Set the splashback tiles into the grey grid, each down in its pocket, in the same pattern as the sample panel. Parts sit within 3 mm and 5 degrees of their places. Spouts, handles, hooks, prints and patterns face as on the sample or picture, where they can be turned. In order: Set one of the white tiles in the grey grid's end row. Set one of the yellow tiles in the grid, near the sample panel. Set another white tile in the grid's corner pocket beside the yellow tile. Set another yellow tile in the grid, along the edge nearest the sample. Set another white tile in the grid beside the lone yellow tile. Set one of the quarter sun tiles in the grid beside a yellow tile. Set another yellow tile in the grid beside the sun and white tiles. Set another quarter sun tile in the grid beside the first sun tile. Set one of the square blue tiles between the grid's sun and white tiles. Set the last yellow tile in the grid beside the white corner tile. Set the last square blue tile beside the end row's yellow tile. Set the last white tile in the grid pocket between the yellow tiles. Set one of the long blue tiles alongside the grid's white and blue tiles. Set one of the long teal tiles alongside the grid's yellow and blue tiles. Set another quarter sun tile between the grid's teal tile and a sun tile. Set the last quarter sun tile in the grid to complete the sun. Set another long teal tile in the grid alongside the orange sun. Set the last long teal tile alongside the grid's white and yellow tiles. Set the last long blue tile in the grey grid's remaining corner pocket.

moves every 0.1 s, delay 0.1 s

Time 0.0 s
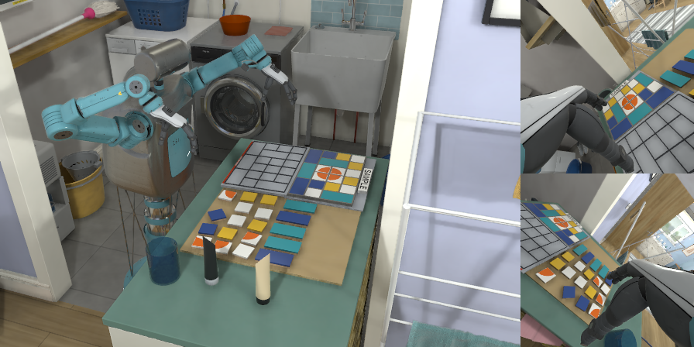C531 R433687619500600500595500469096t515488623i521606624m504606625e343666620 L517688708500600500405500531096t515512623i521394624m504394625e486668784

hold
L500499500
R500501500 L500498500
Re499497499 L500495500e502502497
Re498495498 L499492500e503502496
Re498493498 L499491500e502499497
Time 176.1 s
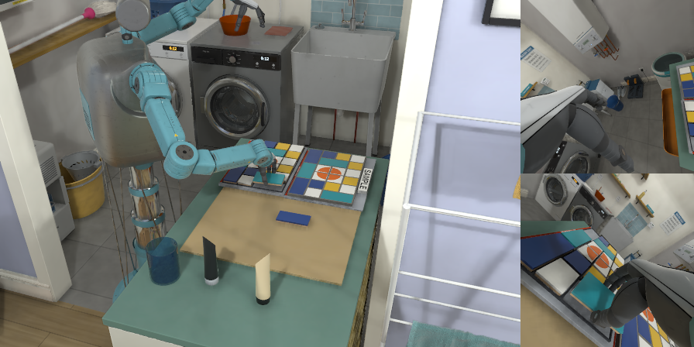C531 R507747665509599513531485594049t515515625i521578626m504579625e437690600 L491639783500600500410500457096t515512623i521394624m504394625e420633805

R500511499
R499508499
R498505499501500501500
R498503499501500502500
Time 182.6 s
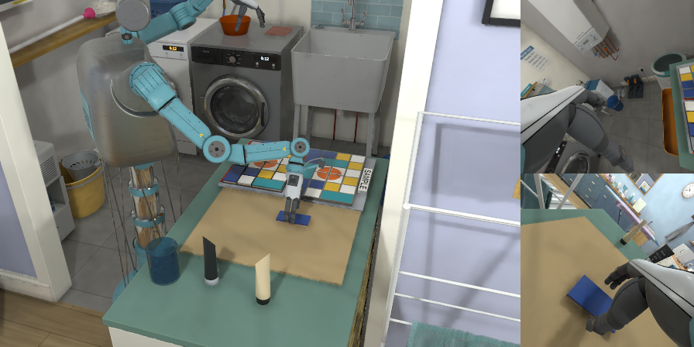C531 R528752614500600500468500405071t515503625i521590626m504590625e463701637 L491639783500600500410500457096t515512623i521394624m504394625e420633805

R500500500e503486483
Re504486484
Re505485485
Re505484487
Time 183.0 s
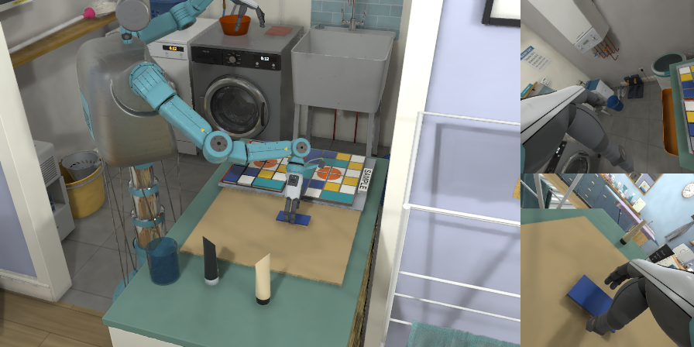C531 R527752614500600500468500405071t515503625i521590626m504590625e464696629 L491639783500600500410500457096t515512623i521394624m504394625e420633805

Re505483489
Re506483490
Re506483491
Re506483493
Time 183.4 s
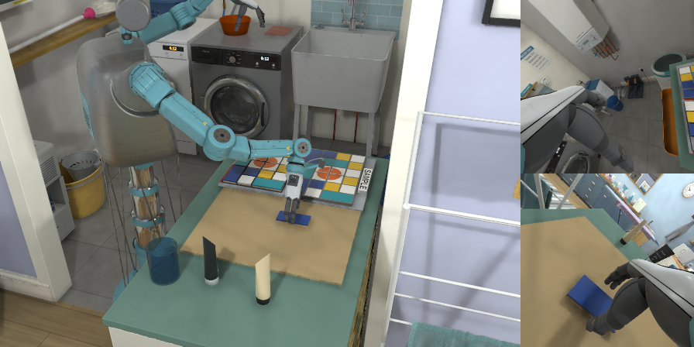C531 R527752614500600500468500405071t515503625i521590626m504590625e466689625 L491639783500600500410500457096t515512623i521394624m504394625e420633805

Re506483495
Re507483496
Re507483497
Re507484498
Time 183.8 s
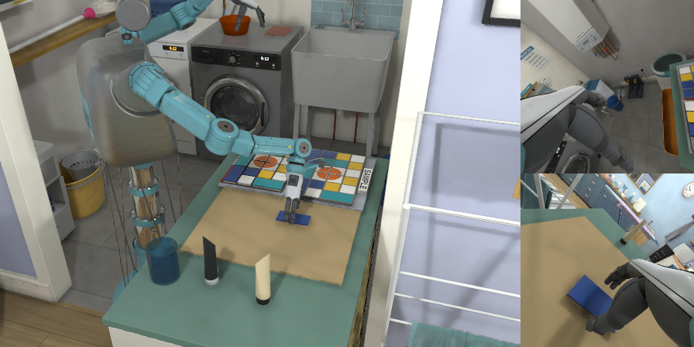C531 R528752614500600500468500405071t515503625i521590626m504590625e468682622 L491639783500600500410500457096t515512623i521394624m504394625e420633805

Re507485500
Re506485501
Re507485502
hold
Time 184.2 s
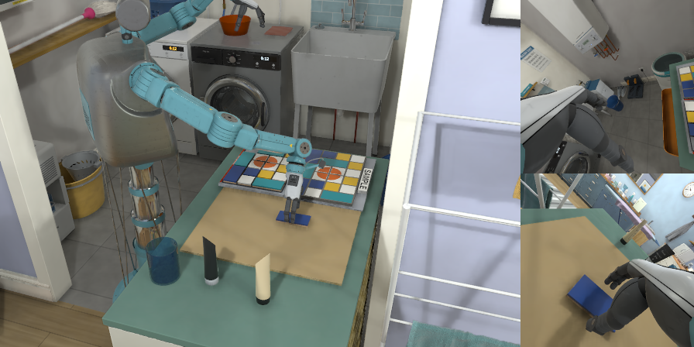C531 R528752614500600500468500405071t515503625i521590626m504590625e471675622 L491638783500600500410500457096t515512623i521394624m504394625e420633805

hold
hold
R499508500t500502500i500498500m500497500
R499515500t500508500i500493500m500492500
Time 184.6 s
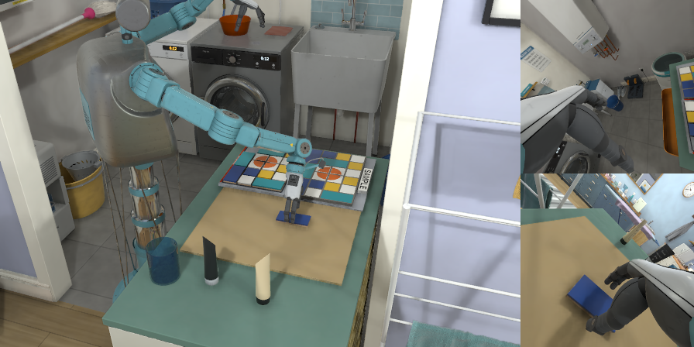C531 R528752614500600500468500405071t515503625i521590626m504590625e472673622 L491639783500600500410500457096t515512623i521394624m504394625e420633805

R500513500t500511500i500489500m500488500
Rt500511500i500489500m500488500
Rt500510500i500494500m500495500
R500499500t500498500i500495500m500502500
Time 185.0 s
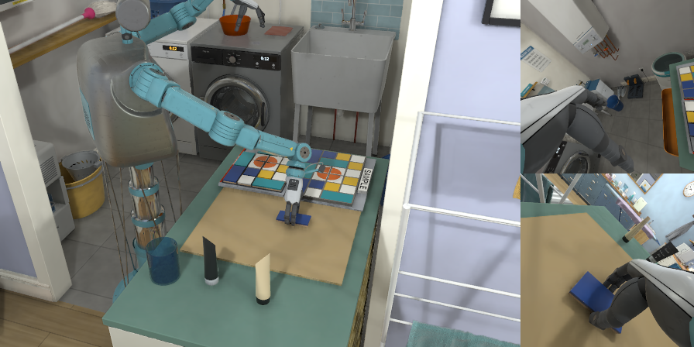C531 R528756614500600500468500405052t515513625i521580626m504579625e472675624 L491639783500600500410500457096t515512623i521394624m504394625e420633805

R500493500t500503499i500497499m500498499
R500486501t500510499i500493499m500495499
R497480509499496500500t501517498i499491499m500493499
R494479520499490500500i499491499m500495499e499485488
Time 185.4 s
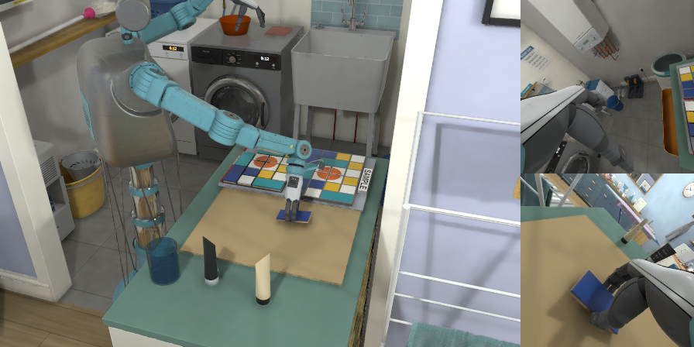C531 R527753615500600500468500405050t515513624i521577625m504578625e472674623 L491639783500600500410500457096t515512623i521394624m504394625e420633805

R490481535498484500500t501517498i499489499m500493499
R487485547498480501500i500489498
R483492558498478501500
R481497564498478501500
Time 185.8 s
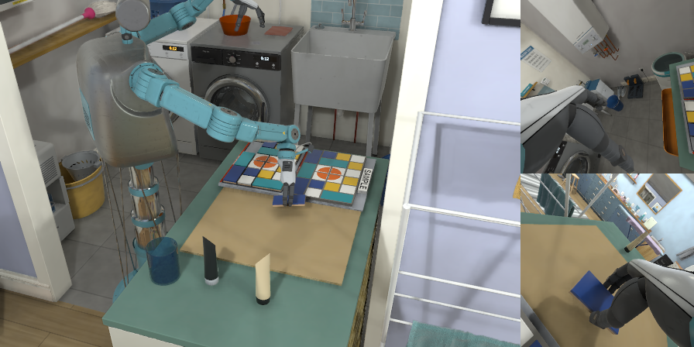C531 R523746630500600497492497400049t516513625i521577626m504577625e471669619 L491639783500600500410500457096t515512623i521394624m504394625e420633805

R481500567498479501500e511505522
R481500567498479500500e513506528
R481499567498478500500e512507531
R480500566498478500500e511509535
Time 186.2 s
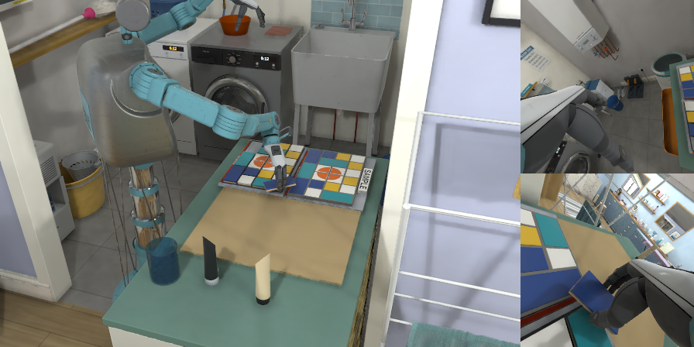C531 R517745654501600494519494402049t516513625i521577625m504577625e475671627 L491639783500600500410500457096t515512623i521394624m504394625e420633805

R480500566498478500500e511509540
R481500566498478499500e509509543
R481499566498478499500e507508545
R481499566498478499500e504507548
